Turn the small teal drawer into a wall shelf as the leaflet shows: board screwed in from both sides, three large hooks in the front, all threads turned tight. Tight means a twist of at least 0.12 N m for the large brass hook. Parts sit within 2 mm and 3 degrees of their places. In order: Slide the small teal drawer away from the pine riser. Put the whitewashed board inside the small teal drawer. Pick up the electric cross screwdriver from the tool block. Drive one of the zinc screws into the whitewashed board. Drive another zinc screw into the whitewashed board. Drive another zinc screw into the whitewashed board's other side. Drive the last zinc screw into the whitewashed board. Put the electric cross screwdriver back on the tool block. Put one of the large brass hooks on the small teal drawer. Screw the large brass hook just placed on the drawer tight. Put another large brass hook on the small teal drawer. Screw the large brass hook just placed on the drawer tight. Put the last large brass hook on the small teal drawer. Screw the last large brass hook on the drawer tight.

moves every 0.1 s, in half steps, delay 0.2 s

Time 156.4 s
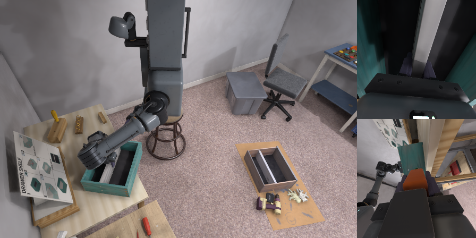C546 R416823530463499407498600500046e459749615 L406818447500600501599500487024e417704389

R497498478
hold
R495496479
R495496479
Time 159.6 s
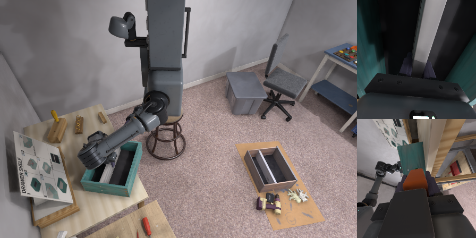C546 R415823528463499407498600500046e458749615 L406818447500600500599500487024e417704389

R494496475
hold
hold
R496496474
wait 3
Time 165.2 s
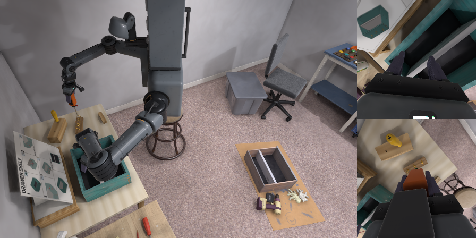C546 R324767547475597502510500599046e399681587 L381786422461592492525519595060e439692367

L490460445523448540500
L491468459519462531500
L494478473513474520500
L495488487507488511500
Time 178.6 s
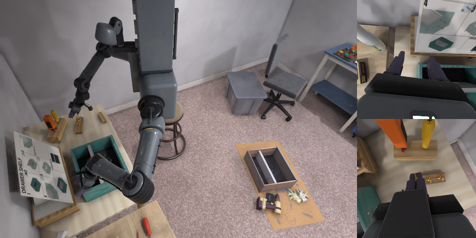C546 R323790529441580490478497597008e387695599 L382776384441577476462500592060e472692347

hold
hold
hold
B496502504
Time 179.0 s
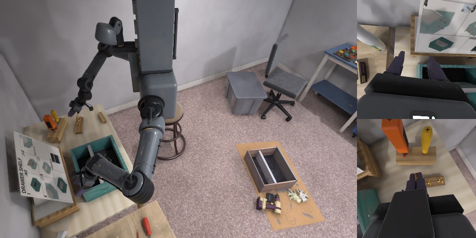C546 R323788529436576489478496598008e389695601 L382776384441577476462500592060e472692347

B489505510
R503502497 B481508518
B474511525
B468513531
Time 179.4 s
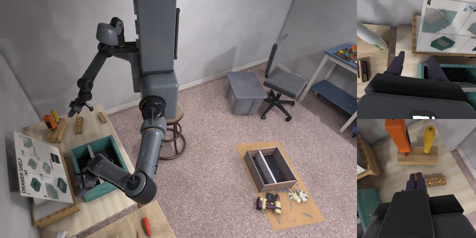C546 R325788526437576488477496597008e389695599 L386776382441577475461500592060e477692347

B461516537
B455518543
B450520548
B446522552
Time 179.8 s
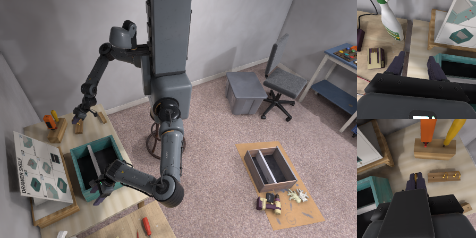C546 R337787508438576482468496595008e395695587 L412776371444577469452500588060e505692344

B442523556
B439523559
B437524561
B436525561
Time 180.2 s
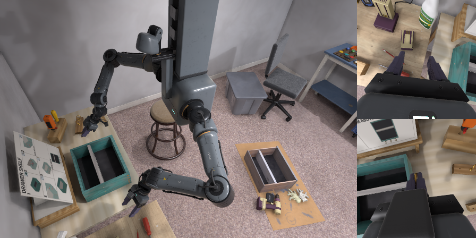C546 R363788480442576472453496588008e406695568 L458776357449577461439500579060e555692346

B436525561
B437524560
B439523559
B442523556
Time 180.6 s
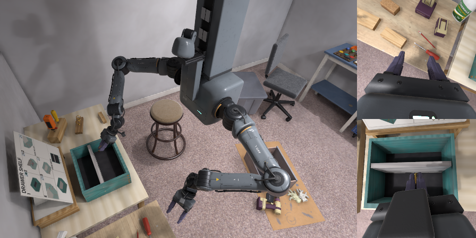C546 R403788451449576460435496576008e429695543 L522776351459577451423500564060e626692363

B446522552
B450520548
B455518544
B460516539
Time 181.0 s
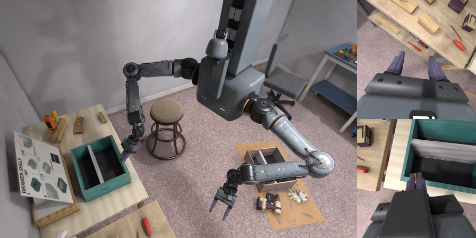C546 R434788436456576453424496565008e443695533 L568776355467577445414500552060e662692379

B467514532
B474511525
B481508519
B488505512
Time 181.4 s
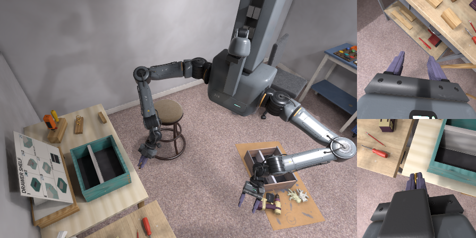C546 R461788427462577448417496556008e458695525 L603776364474577441409500541060e694692399

hold
hold
hold
hold
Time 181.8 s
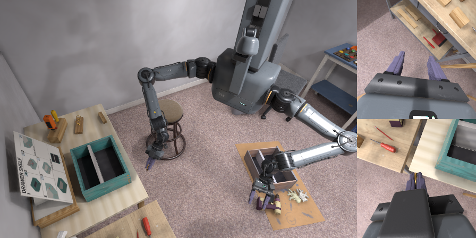C546 R470788425464576447415496552008e463695522 L615776367476577440407500537060e704692406

hold
hold
R497504503504492509500
R493508506509480521500
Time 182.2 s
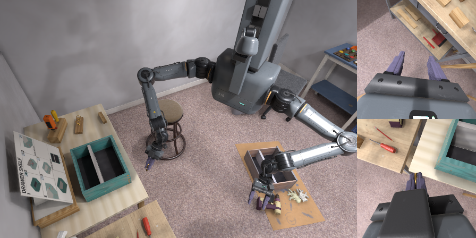C546 R469788425464576446415496552008e463695522 L614776367476577440407500537060e703692406

R490512508514466536500
R486516511519456549500
R485520514525450556500e503506495
R483522514529448559500e501520506
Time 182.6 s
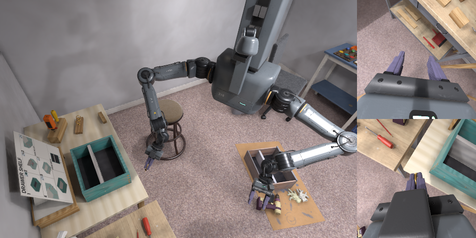C546 R467790427459573445409474533008e463695522 L614776367476577440407500537060e703692406

R483522514532450562500e501530512
R483520514533450564500e503532512
R481520516537452564500e503526505
R481522516539454563500e505522495
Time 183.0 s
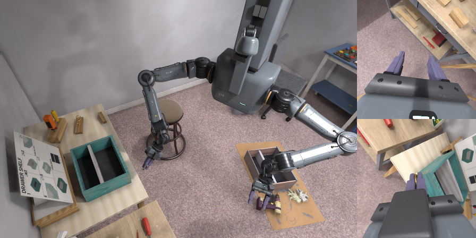C546 R463795430447563443432428483008e464700523 L614776367476577440407500537060e703692406

R485520514539456565500e507518486
R485520514541460565500e509518477
R483520514543462564500e512518471
R483522514545464566500e515520466
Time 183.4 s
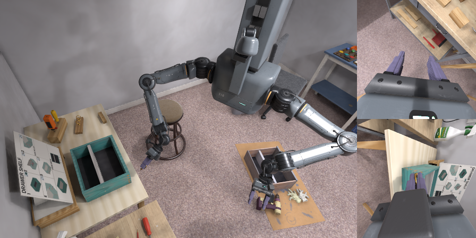C546 R459800433438553442484419444008e465705520 L614776367476577440407500537060e703692406

R483522516547466565500e516522464
R483520516549468565500e518524463
R483520516551472564500e521530467
R485520514553474564500e522542481
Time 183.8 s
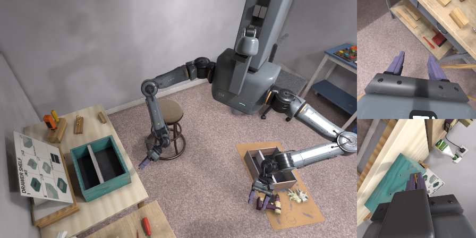C546 R456804437431543441531444423008e468708515 L614776367476577440407500537060e703692406

R485520514555476564500e525554490
R483520516556478566500e527558494
R485520516556482566500e531558493
R485520516557484563500e534556495
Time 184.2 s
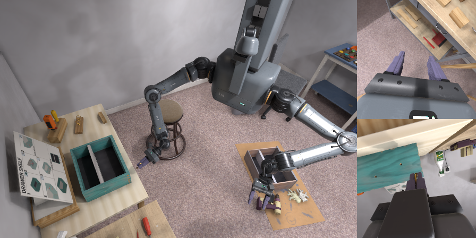C546 R452808440424531443561502421008e472717510 L614776367476577440407500537060e703692406

R485520516559488563500e534554498
R483520516561490562500e537554500
R485520516563492562500e537552500
R485520518562496560500e539550502
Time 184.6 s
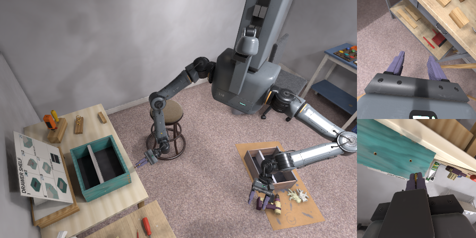C546 R448813443419518445553563442008e479730509 L614776367476577440407500537060e703692406

R485520518560498556500e539546502
R487518513554500551500e538540504
R490512510542502540500e530532504
R495508507528502525500e517520504
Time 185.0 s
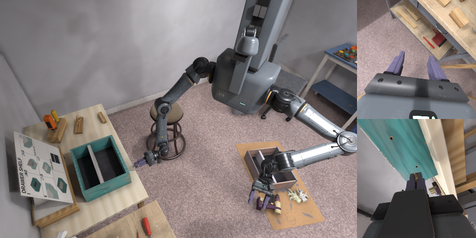C546 R445817447415505448516597482008e488741510 L614776367476577440407500537060e703692406

R497504503515500511500
hold
hold
hold
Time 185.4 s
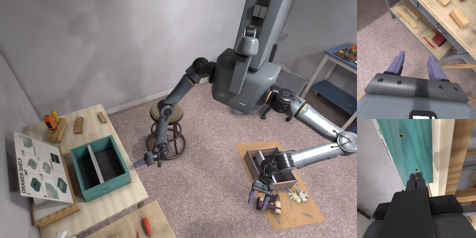C546 R444819448414500449500600500008e492746511 L614776367476577440407500537060e703692406

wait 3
R498500498
R495500495500502500500
R490500490
R484500485500502500500
R482500485498504500500
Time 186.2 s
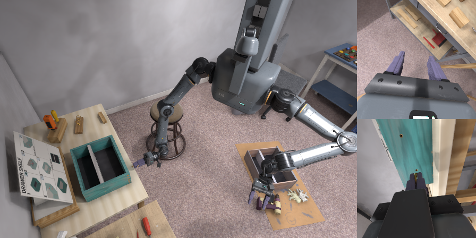C546 R443819448414500449500600500008e492745511 L614776367476577440407500537060e703692406

R485500487
R487500489
R486500493
R490500494
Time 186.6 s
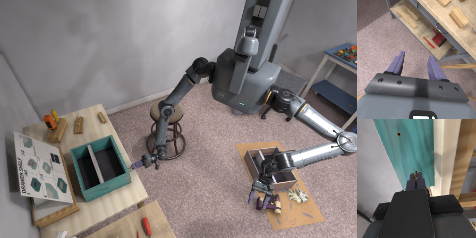C546 R440819445413500451500600499008e493746510 L614776367476577440407500537060e703692406

R493500495
R493500495
hold
hold
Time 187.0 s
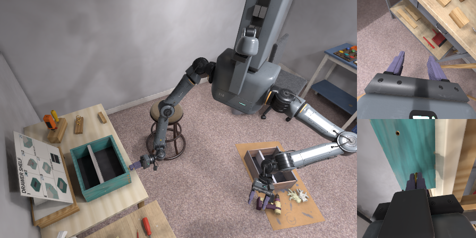C546 R437819443413500451500600499008e493746510 L614776367476577440407500537060e703692406

hold
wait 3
R495500497460500478500
R495500497420500454500
R496500499406500447500e528532523
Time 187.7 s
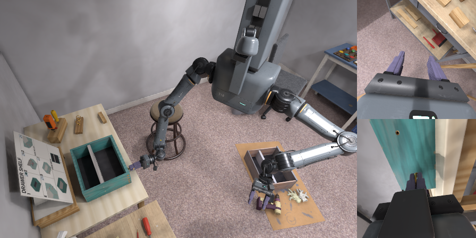C546 R437819443413500451503600495008e493746510 L614776367476577440407500537060e703692406

R496500501406500447500
R498500500406500447500
R498500500404500447500
R498502500404502446500
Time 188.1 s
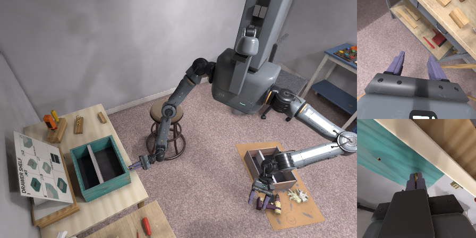C546 R437819443413500451541556428008e499753515 L614776367476577440407500537060e703692406

R498502500406500445500
R498502500406500447500
R498502500406500447500
R498502500406500445500
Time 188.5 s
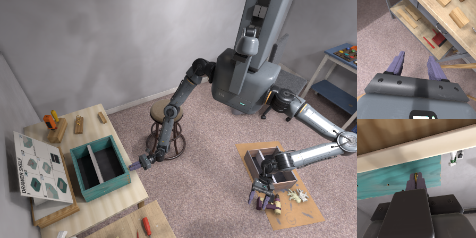C546 R437819443413499451549486414008e503756517 L614776367476577440407500537060e703692406

R498502500406500445500e509506502
R498502500406500445500
R498502500406500445500
R498502500404500446500
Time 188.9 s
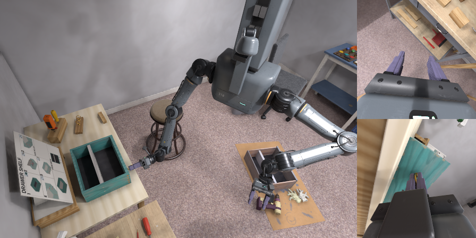C546 R437819443413499451528417451008e506758517 L614776367476577440407500537060e703692406

R500500500404500447500
R500500500406500447500
R500500500406500447500
R500500500406500447500
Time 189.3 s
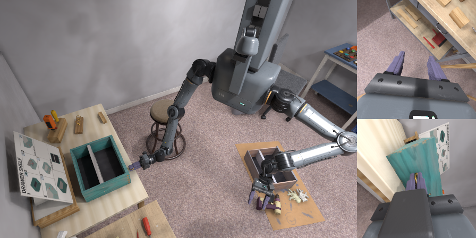C546 R436819443413499451489403522008e510760518 L614776367476577440407500537060e703692406

R500500500406500447500e505504505
R500500500406500447500
R500500500406500447500
R498500500404500447500
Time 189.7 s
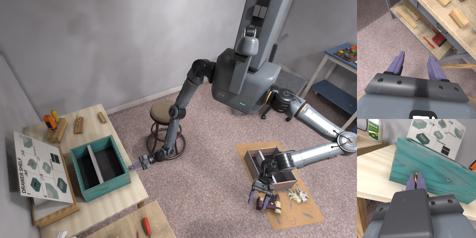C546 R436819443413500451457453577008e512761519 L614776367476577440407500537060e703692406

R498500500404500447500
R498500502406500447500
R498500502406500447500e506504509
R498500502406500447500
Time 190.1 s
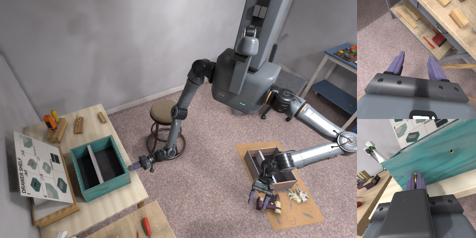C546 R436819442413500451454535582008e515763519 L614776367476577440407500537060e703692406

R498500500406500447500
R498500500406500447500
R498500502413500452500
R498500502446500471500
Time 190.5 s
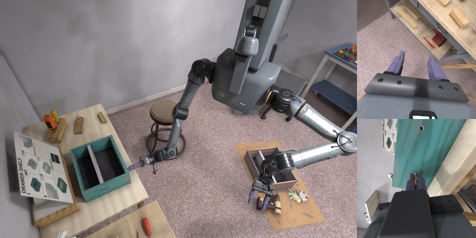C546 R436819442413500451482593532008e518764521 L614776367476577440407500537060e703692406

R498500502483500489500
hold
hold
R498500502500500502500
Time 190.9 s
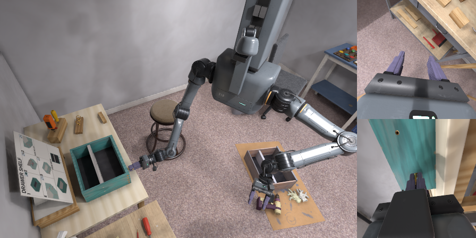C546 R436819442413500451500600500008e520765523 L614776367476577440407500537060e703692406

hold
hold
hold
R498500502502500500540
hold
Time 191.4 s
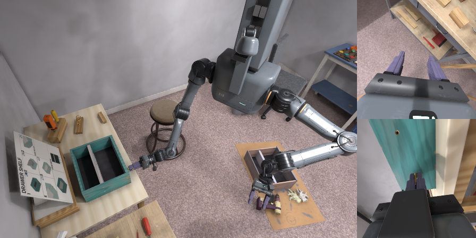C546 R436819442413500451500600499008e520765522 L614776367476577440407500537060e703692406

hold
hold
hold
hold
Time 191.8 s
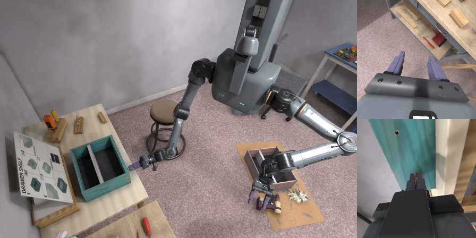C546 R436819443413500451500600500012e520765523 L614776367476577440407500537060e703692406

hold
hold
R502500498521500514500
R502500498561500534500e485492487
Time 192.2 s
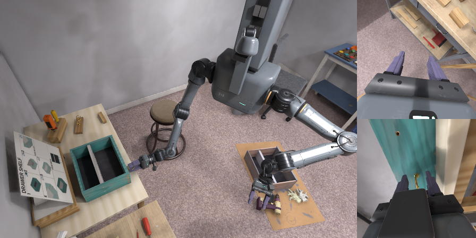C546 R436819443413500451500600500048e520765523 L614776367476577440407500537060e703692406

R500500498587500548500
R497500503594500553500
R500500500594500553500
R500500500594500553500
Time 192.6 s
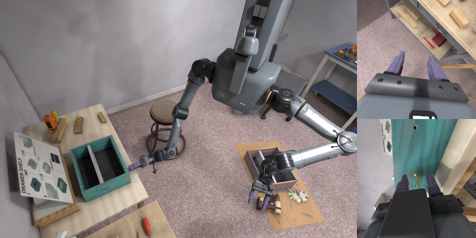C546 R436819443413500451474584547048e517763521 L614776367476577440407500537060e703692406

R498500500594500553500
R500500500594500553500
R502500500594500553500e484492491
R500500498594500553500
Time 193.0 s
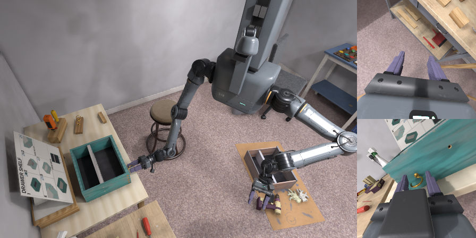C546 R436819443413500451452516586048e514762519 L614776367476577440407500537060e703692406

R496498501592500553500
R500500500591500551500
R502502500594502553500
R500500498594502553500
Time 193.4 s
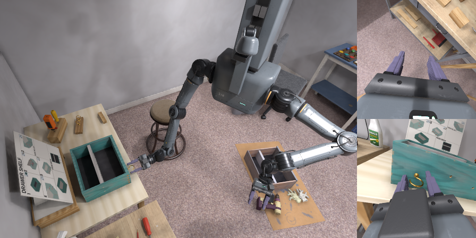C546 R436819443413500451462438568048e511760518 L614776367476577440407500537060e703692406

R502500498594500553500
R498500502594500553500e478492503
R498500500594500553500
R498498500594500553500
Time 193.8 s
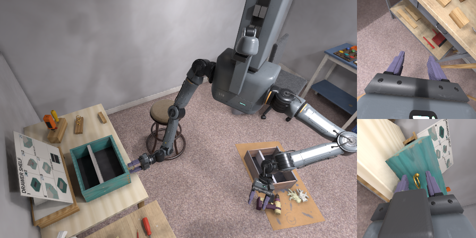C546 R436819442413500451492401515048e510760517 L614776367476577440407500537060e703692406

R502500498594500553500
R500502500594502553500
R500500500594502553500
R500498500593500551500
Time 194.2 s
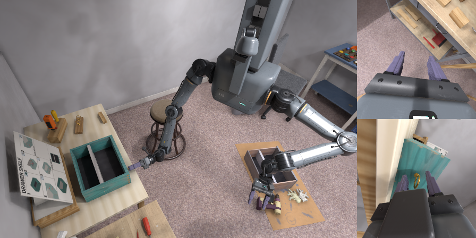C546 R436819443413500451531422446048e506758517 L614776367476577440407500537060e703692406

R498500500594500553500e478484495
R500500498594500553500
R500500498594500553500
R500500502594500553500
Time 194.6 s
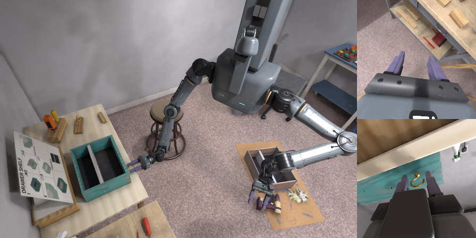C546 R436819443413500451549494413048e503755516 L614776367476577440407500537060e703692406

R498498500594500553500
R500500498593500551500
R500500498594500553460
R500502500594500553460
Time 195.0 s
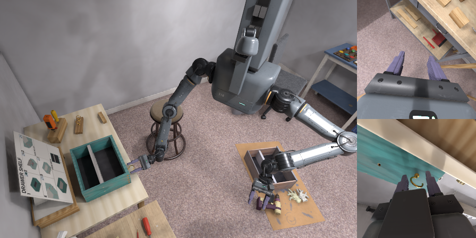C546 R436819443413499451535570438048e499752514 L614776367476577440407500537060e703692406

R500500500572500539460e482478484
R500498500533500517500
R498500500507502505500
R502502502500500500462
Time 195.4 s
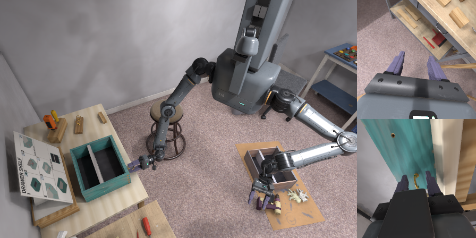C546 R436819442413500451502600497048e495748512 L614776367476577440407500537060e703692406

R502500500
R498500500500500500500
hold
hold
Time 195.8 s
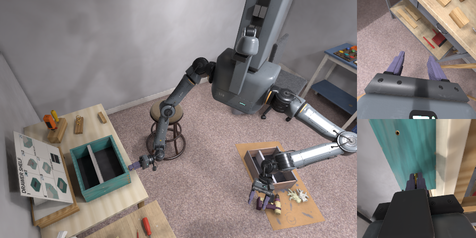C546 R436819443413500451500600500008e495748511 L614776367476577440407500537060e703692406

hold
hold
R500500498460500476500
R500500498418500455500
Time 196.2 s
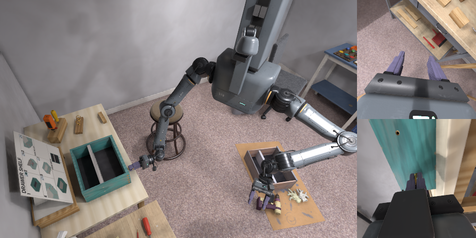C546 R436819443413500451499600500008e495748511 L614776367476577440407500537060e703692406

R498500498406500447500
R498500500406500447500
R498500500406500447500
R500500500404500446500
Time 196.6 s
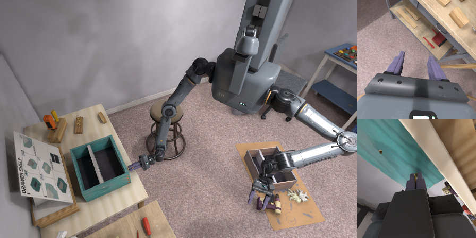C546 R436819442413500451534572440008e499752514 L614776367476577440407500537060e703692406

R500500500404500446500
R498500500406500447500e513510505
R498500500406500447500
R498500500406500447500
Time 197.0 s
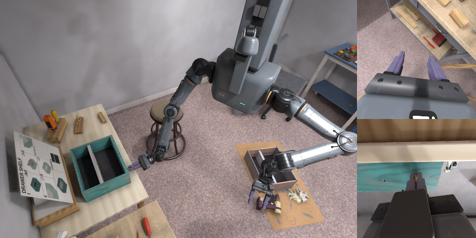C546 R436819442413500451549506413008e503755516 L614776367476577440407500537060e703692406

R498500500406500447500
R498500500408500447500
R498500500408500447500
R498500500406500445500
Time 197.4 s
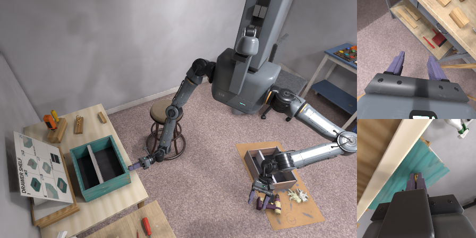C546 R436819442413499451536430438008e507757516 L614776367476577440407500537060e703692406

R498500500406500445500
R498500500406500447500e507504503
R498500500406500447500
R498500500406500447500
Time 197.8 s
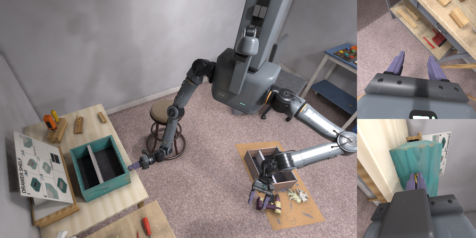C546 R436819442413500451498400504008e509759517 L614776367476577440407500537060e703692406

R498500500406500447500
R498500500406500447500
R500500500406500447500
R500502500406500447500
